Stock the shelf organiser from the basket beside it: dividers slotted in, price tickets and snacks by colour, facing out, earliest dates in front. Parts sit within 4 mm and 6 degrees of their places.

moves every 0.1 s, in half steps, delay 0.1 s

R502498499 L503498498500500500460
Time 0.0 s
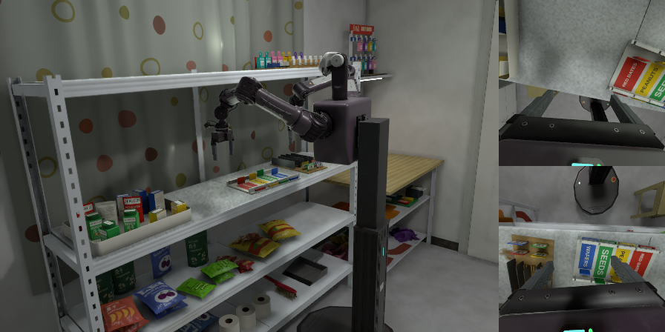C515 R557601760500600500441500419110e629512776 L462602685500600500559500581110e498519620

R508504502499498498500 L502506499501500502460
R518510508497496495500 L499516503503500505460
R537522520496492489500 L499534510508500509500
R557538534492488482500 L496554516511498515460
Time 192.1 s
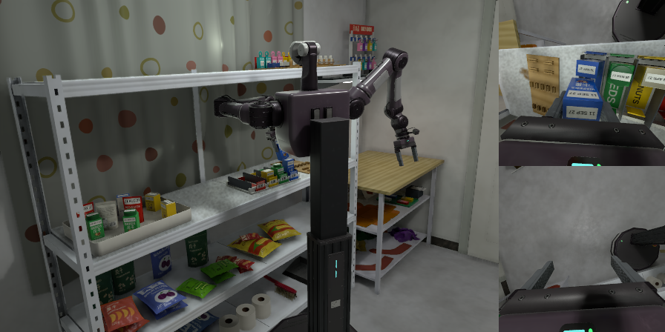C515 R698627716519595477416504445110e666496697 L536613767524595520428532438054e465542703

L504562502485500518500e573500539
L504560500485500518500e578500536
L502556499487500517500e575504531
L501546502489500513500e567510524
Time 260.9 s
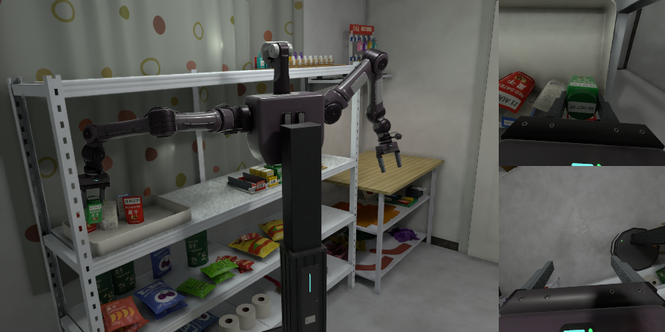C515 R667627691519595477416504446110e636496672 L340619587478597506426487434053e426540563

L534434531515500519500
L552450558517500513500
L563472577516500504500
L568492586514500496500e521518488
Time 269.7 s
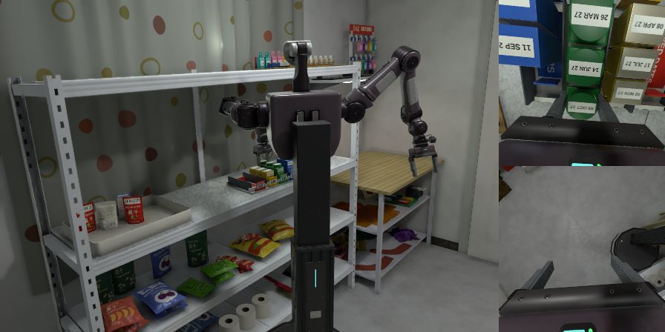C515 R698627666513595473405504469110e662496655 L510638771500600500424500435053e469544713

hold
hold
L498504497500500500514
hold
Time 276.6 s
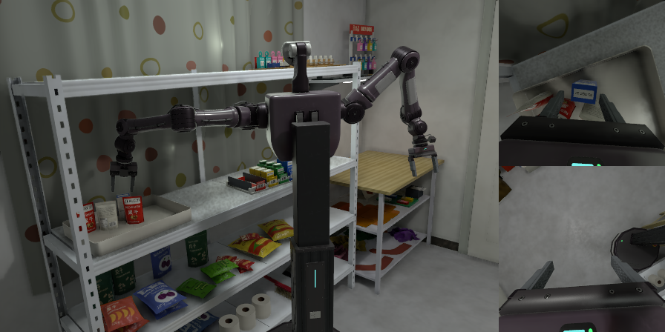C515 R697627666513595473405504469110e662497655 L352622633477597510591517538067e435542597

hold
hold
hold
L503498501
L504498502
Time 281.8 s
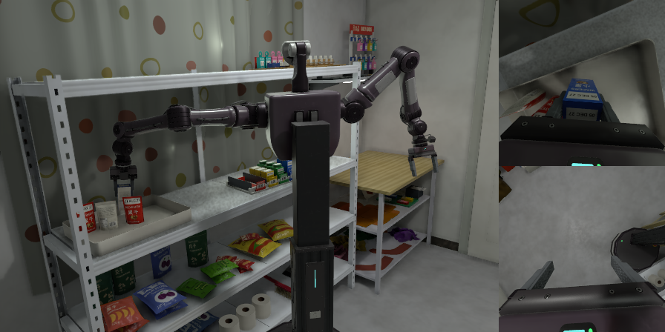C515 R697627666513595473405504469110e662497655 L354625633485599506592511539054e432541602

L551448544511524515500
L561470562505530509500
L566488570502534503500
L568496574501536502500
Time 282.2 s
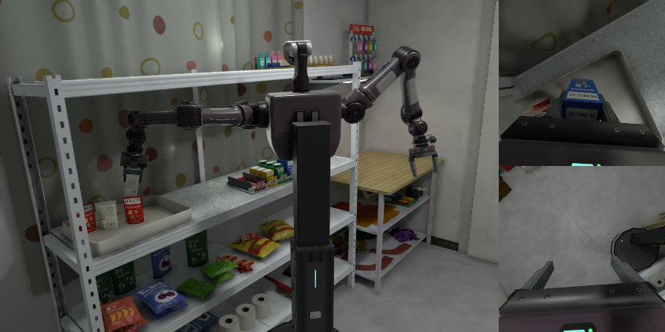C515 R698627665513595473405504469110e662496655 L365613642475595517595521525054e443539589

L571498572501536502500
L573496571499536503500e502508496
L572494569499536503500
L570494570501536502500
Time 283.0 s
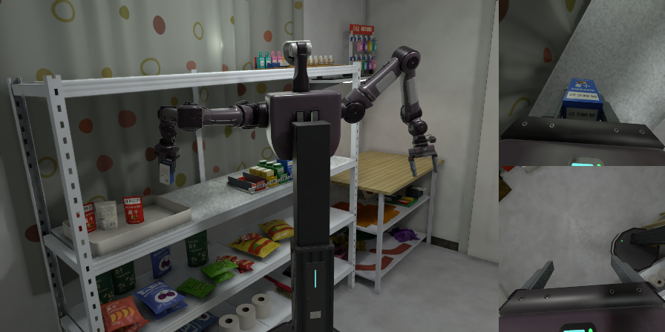C515 R697627666513595473405504469110e662496655 L396612674484594529592525471054e442539589

L573496566501536502500e476512526
L573494566501536502500
L574494564503536501500
L574496564503536501500
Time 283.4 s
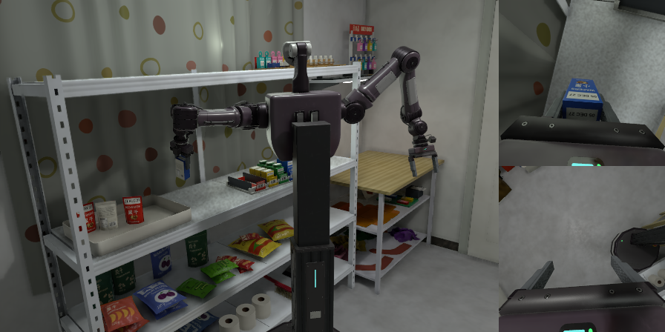C515 R697627666513595473405504469110e662497655 L412611689491594533581526447054e436541595

L574494564501536502500
L575494563501536502500
L575496563503536501500
L575496563503536501500
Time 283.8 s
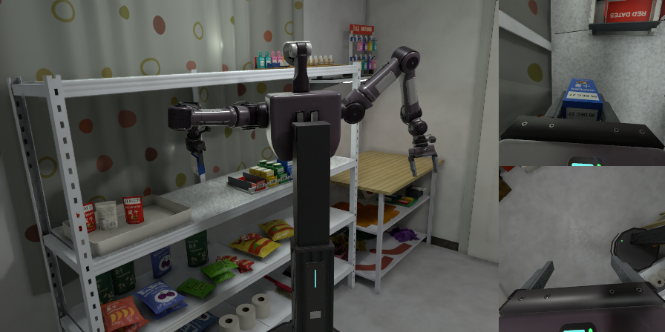C515 R697627666513595473405504469110e662497655 L429610704500594535562528427054e429541606

L574494561503536501500
L576494560503536501500
L579494561504536502500
L579494561504536502500
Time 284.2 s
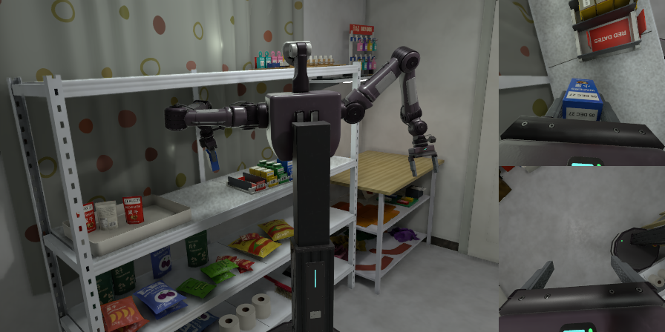C515 R697627666513595473405504469110e662497655 L446609718509593535539529413054e422543622

L579494561504534502500
L580494558504534502500e493514596
Re502498503 L580494558504536502500e502508600
L580494558505536504500e509506599
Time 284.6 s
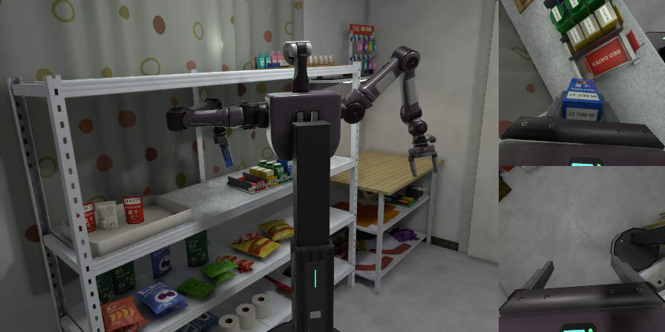C515 R697627666513595473405504469110e662496655 L464608732516593534514532406054e419547644

L581494557505536504500e517506601
L583494556505534504500
L583494556507534505500
L585494555507536505500
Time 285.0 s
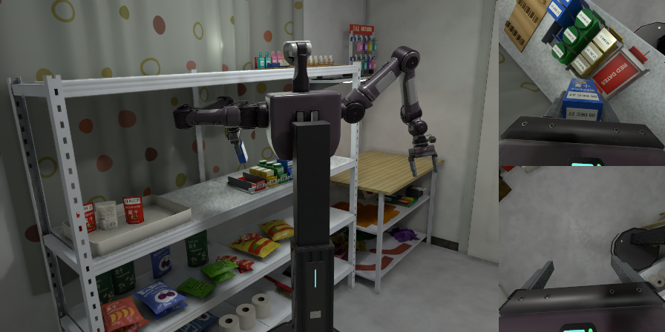C515 R698627666513595473405504469110e662496655 L482607746522592531486534407054e423549666

L584494553507536505500
L585494555506534503500
L587494554506534503500e556482581
Re501502502 L586494552509534504500e560460572
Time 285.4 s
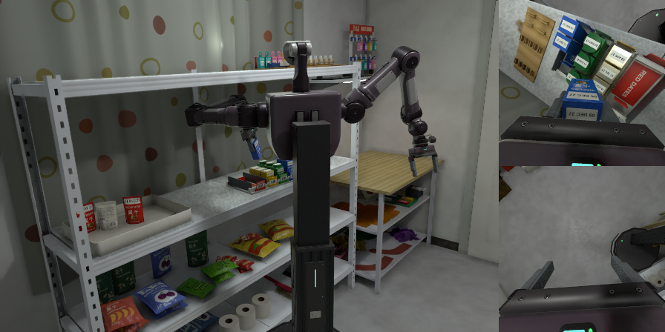C515 R698627666513595473405504469110e662496655 L502607759527592528460537416054e433549686

L582492550510534506500e563466565
L577492546510530506500e563480558
L569494539510526506500e561492550
L548496528509520504500e548494535
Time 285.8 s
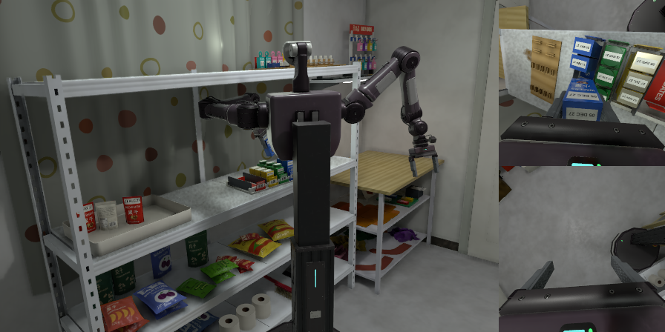C515 R698627666513595473405504469110e662496655 L521606771530592526439540432054e447543700

L527498515505512501500
L509498504
hold
hold
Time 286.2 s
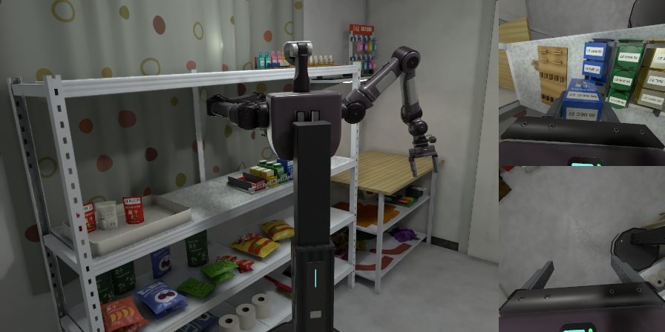C515 R698627666513595473405504469110e662496655 L529605776531591527431541440054e453542705

hold
L499498498
hold
L498502497499500503500
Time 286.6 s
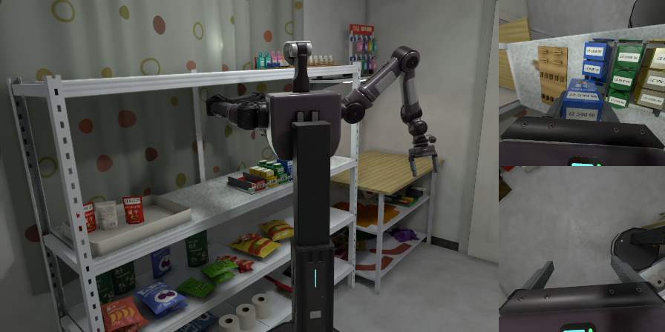C515 R698627666513595473405504469110e662496655 L529605776531591527431541440054e453542705

L494510494496502505500
L495526496492502507500
L499546498489500513500
L505560501485500518500e560500532
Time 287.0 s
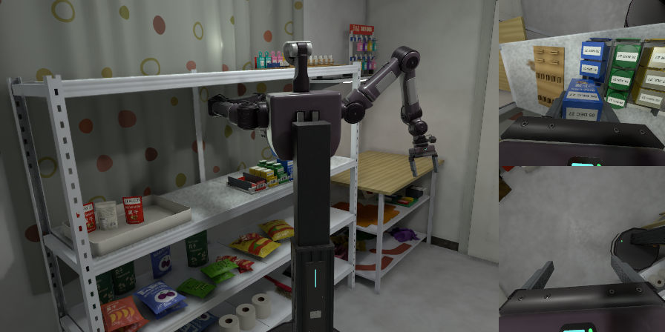C515 R698627666513595473405504469110e662496655 L528608775528593524430537440054e456542707

L506564503483500519500e576494535
L504562502484500521500e578500531
L503564501485500518500e582502527
L503562501487500517500e586506522
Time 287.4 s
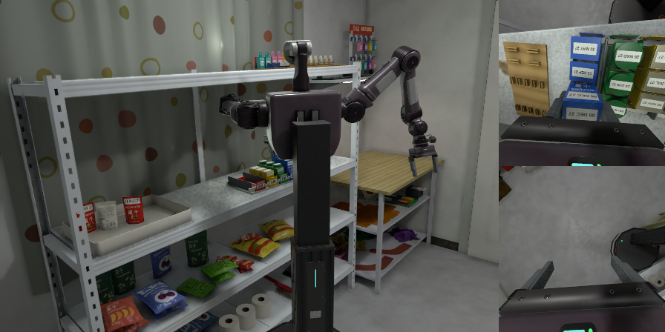C515 R698627666513595473405504469110e662496655 L530623777514598512425519436054e471542714

L501552502488500516500e586516517
L500538500489500513500
L500524500493498508500
L501518497496500505500
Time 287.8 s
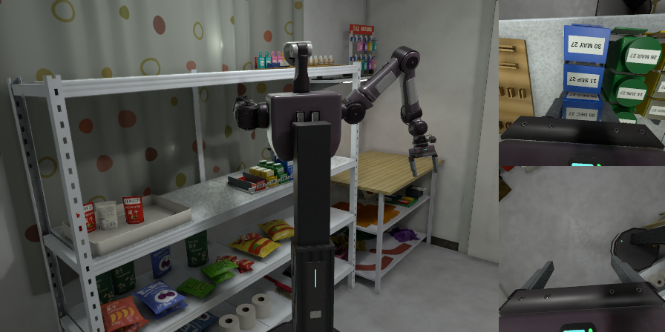C515 R698627666513595473405504469110e661496655 L531635778503600502424503435054e488545717

L498514497499500503500
L497510495
L497504495500500500500
hold
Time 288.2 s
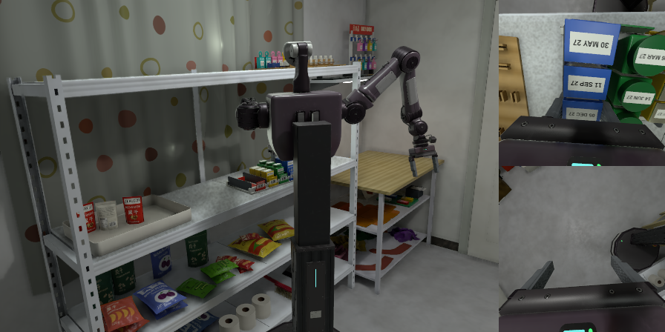C515 R698627666513595473405504469110e661496655 L531638778500600500424500435054e492547718

hold
L497502495500500500512
hold
hold
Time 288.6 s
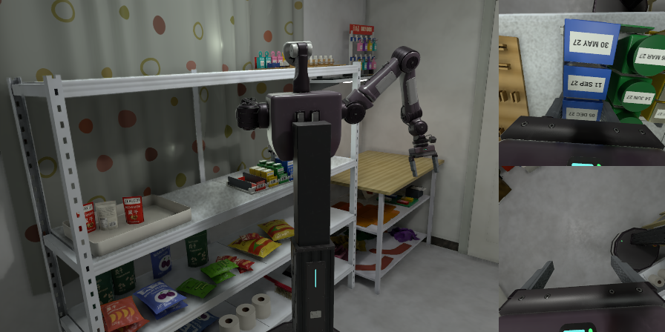C515 R698627666513595473405504469110e661496655 L531638778500600500424500435054e492547718

hold
hold
hold
L500498496
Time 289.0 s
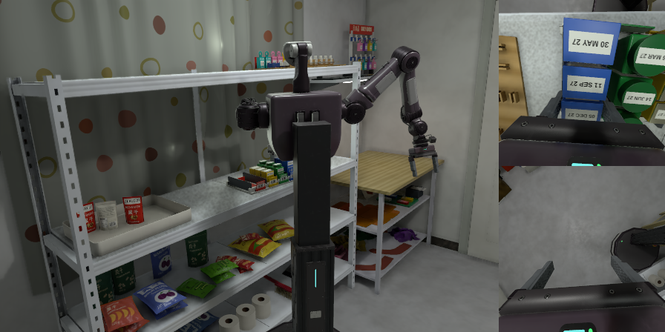C515 R698627666513595473405504469110e661496655 L531639778500600500424500435066e492547718

hold
hold
hold
hold
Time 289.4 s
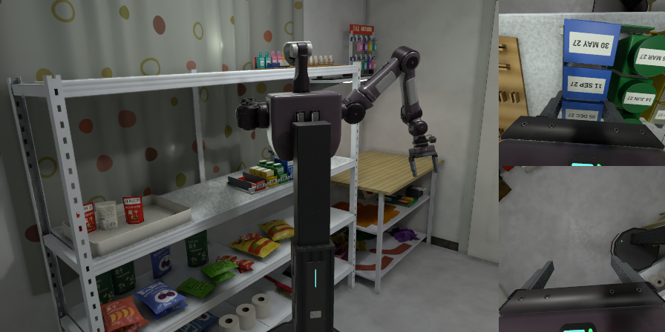C515 R698627666513595473405504469110e661496655 L531639778500600500424500435066e493547718

hold
L494500494
L493500492
hold
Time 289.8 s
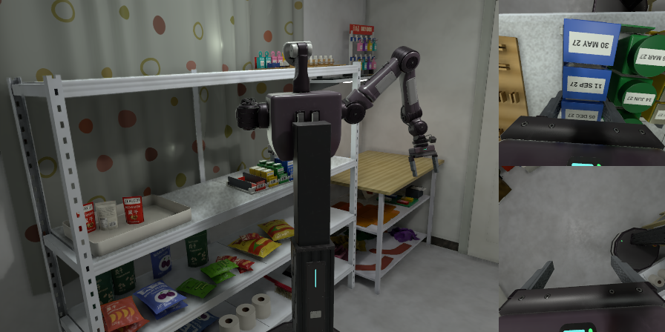C515 R698627666513595473405504469110e661496655 L531639778500600500424500435066e492547718

hold
L496488498501500497500
L496474498504500495500
L498458497512500489500
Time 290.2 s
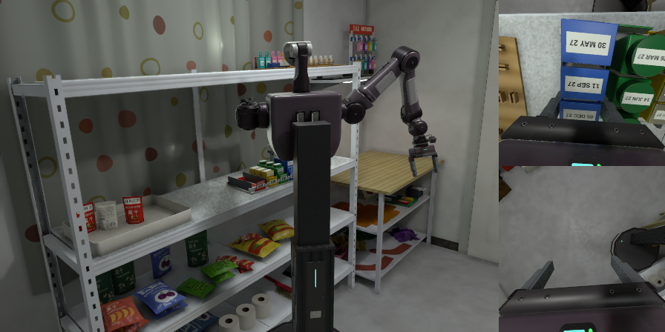C515 R698627666513595473405504469110e661496655 L531638777501600500424501435066e491547718

L497446495517500481500
L493436495518500478500
L489434493519500477500
L475438480518496478500
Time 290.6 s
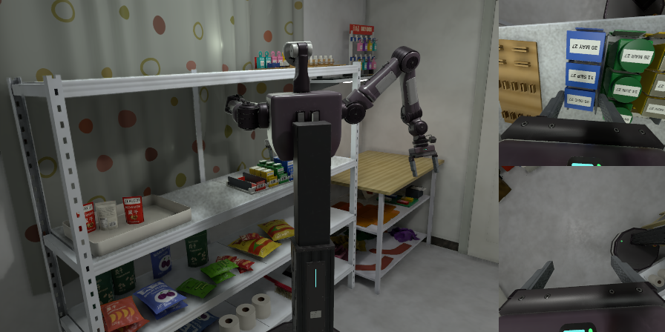C515 R698627666513595473405504469110e661496655 L530627777513599511425517436066e474541714

L453446467514492480500
L432464454508490486500
L416486442500488493500e413498437
L409498439498488497500e423500434
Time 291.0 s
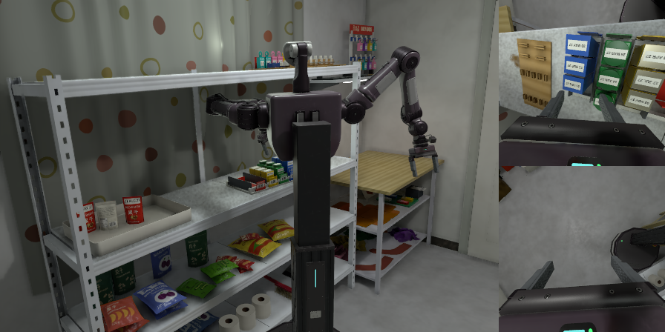C515 R698627666513595473405504469110e661496655 L521616771525594523432534435066e451540703

L409500439500488500500e433506432
L409502439500486500500e439506427
L410500441500486500500
L409498439500486500500
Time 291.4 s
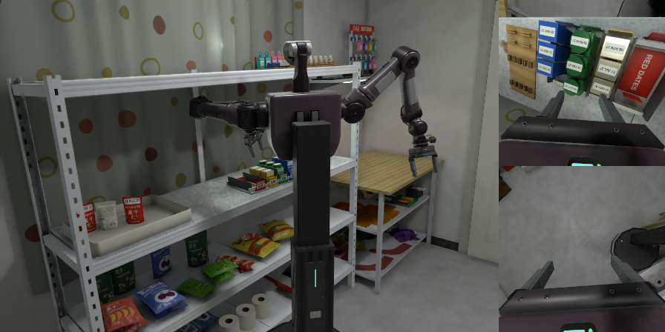C515 R698627666513595473405504469110e662496655 L501615758524594526440535428066e434541686

L409498439501486502500
L408500440499486503500
L409500439499486503500
L409498439502486503500
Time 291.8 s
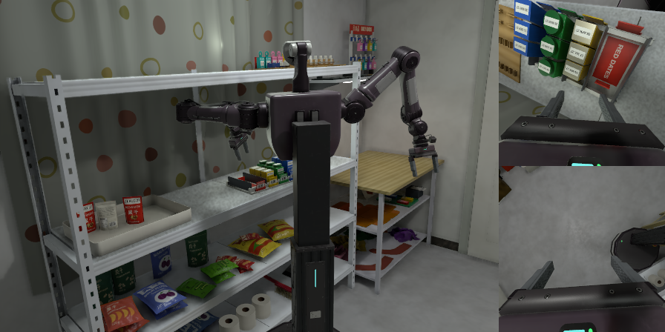C515 R698627666513595473405504469110e662496655 L480615745520594528448535422066e423543666

L410498441502486503500
L410500441502486503500
L409500439501486506500
L409500439501486506500
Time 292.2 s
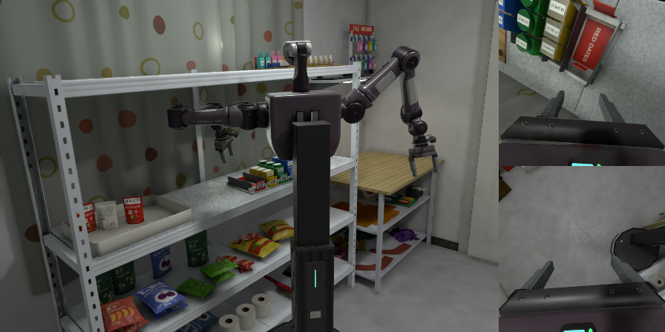C515 R698627666513595473405504469110e662496655 L460615732514594532456535417066e419546643

L409500439501486506500
L409498439501484506500e519520420
L409498439501484506500e521520428
L410500441500484507500e522508434
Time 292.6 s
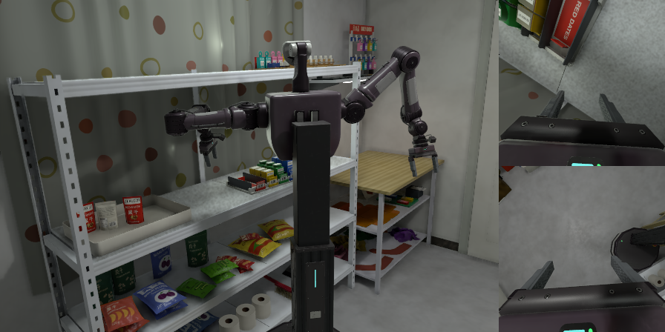C515 R698627666513595473405504469110e662496655 L440615718506594534464534413066e422550623

L410500441500484507500e523490440
L408498440500486507500e524482445
L408498440501486509500
L409500439498484508500
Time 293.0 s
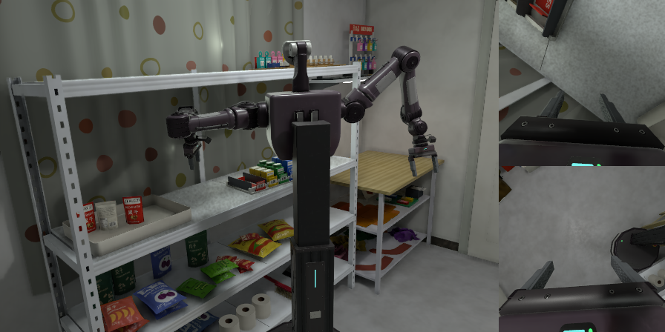C515 R697627666513595473405504469110e662496655 L420615705498594534473532409066e428549609

L409498439498484508500
L409500439500484507500e518500471
L408498440500484507500e515502478
L409498439497486506500e506496487
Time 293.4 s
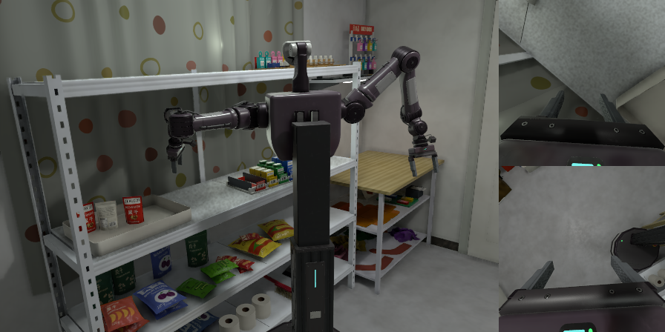C515 R697627666513595473405504469110e662497655 L399615692488594533482530406066e432548601

L409498437497486506500e507496492
L409498439497484506500
L412500440496484505500
L420504445493486504500
